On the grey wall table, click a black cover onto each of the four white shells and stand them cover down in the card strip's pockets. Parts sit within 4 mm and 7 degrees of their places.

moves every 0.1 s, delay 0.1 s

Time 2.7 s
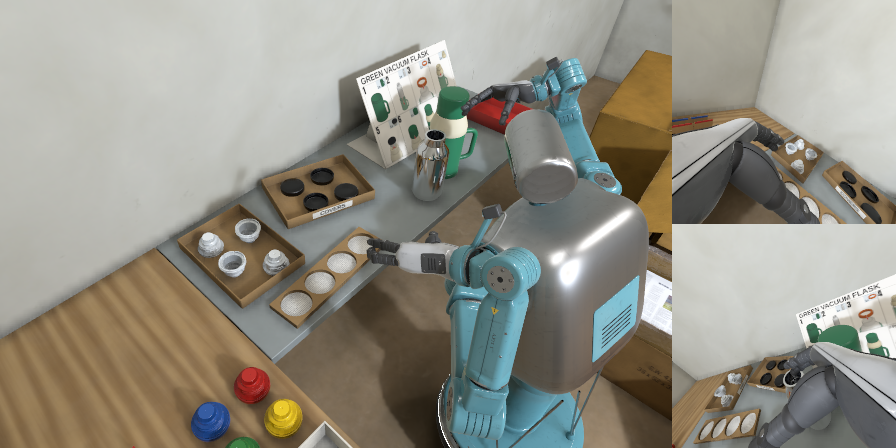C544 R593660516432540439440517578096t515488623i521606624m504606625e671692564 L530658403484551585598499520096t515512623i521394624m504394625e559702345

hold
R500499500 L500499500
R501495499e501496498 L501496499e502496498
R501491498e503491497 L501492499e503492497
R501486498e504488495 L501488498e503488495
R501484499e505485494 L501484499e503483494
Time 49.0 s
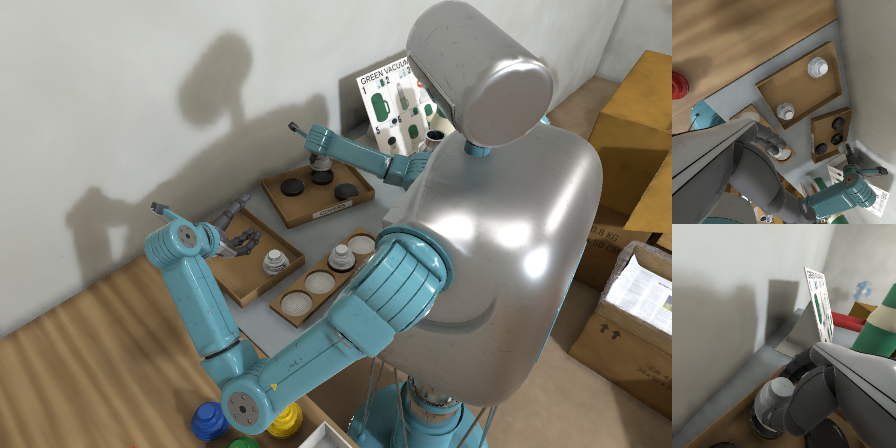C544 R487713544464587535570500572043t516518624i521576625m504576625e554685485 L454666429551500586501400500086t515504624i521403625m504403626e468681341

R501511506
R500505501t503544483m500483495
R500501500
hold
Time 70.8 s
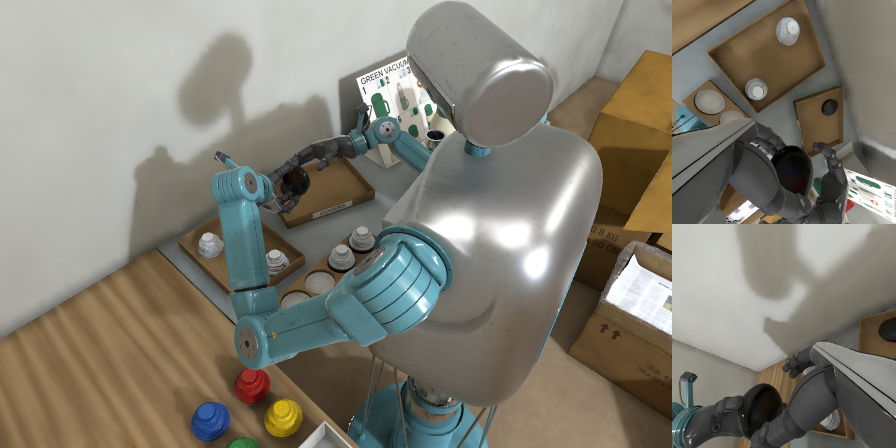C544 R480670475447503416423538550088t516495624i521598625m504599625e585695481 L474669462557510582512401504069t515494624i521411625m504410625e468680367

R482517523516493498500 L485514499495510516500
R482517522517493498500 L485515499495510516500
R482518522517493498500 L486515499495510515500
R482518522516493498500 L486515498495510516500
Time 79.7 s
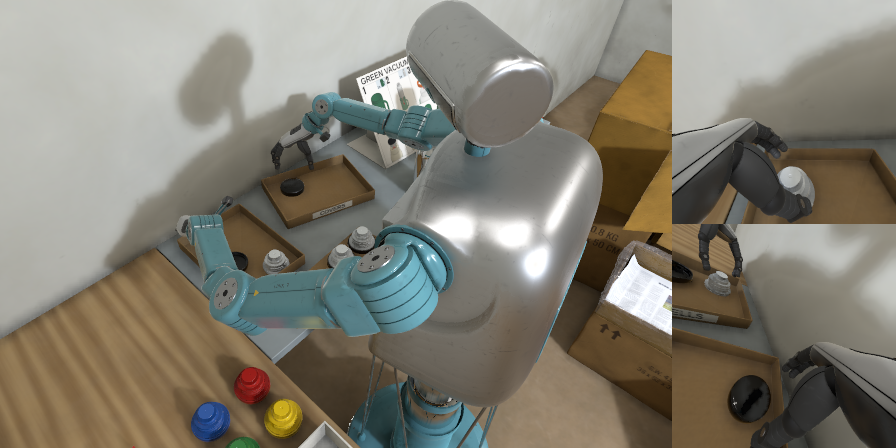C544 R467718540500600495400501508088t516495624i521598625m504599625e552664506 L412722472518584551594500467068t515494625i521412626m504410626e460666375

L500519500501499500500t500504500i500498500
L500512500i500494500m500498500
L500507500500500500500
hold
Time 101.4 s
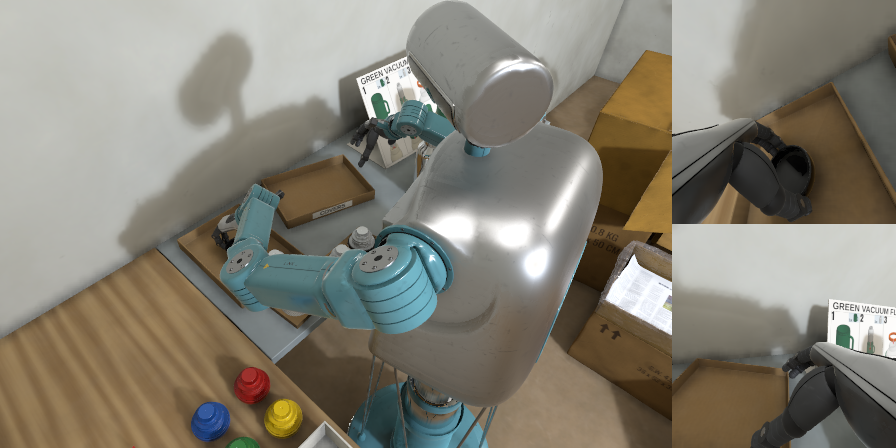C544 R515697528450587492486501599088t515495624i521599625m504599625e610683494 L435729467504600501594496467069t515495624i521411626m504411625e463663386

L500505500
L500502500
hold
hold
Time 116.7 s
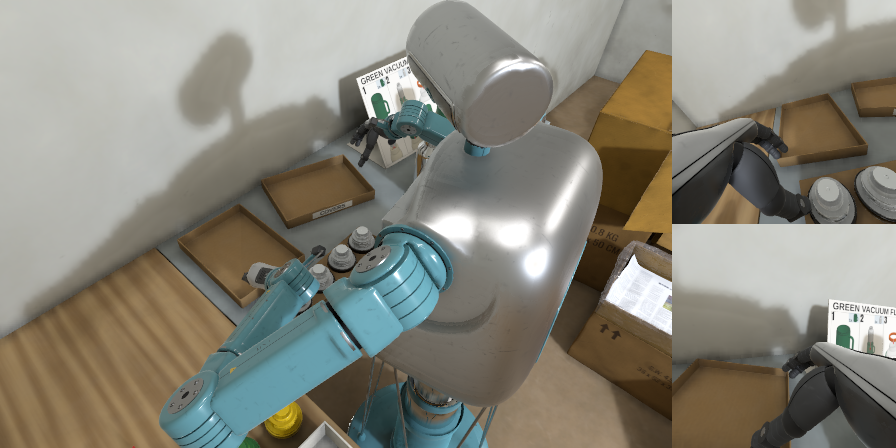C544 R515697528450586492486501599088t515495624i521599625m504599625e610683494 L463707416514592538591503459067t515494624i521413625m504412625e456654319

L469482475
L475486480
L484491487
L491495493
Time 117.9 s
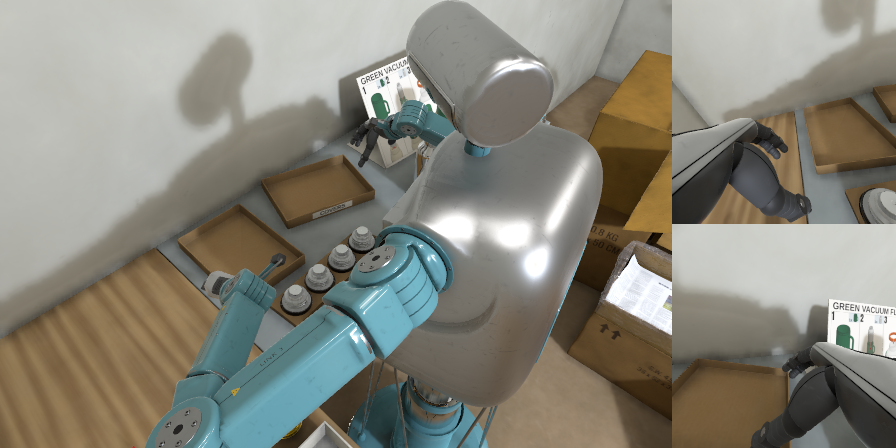C544 R515697528450586492486501599088t515495624i521599625m504599625e610683494 L448698404514592538591503459067t515494624i521413625m504412625e461639304

hold
hold
hold
hold
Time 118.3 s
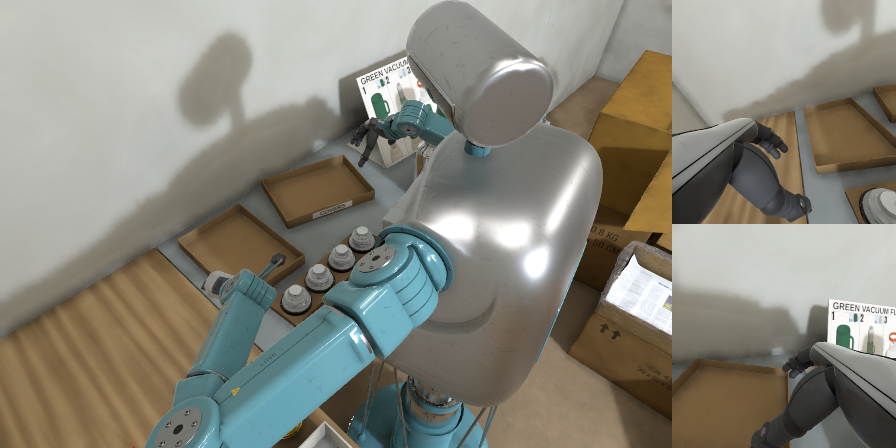C544 R515697528450586492486501599088t515495624i521599625m504599625e610683494 L448698404514592538591503459067t515494624i521413625m504412625e461639304

done
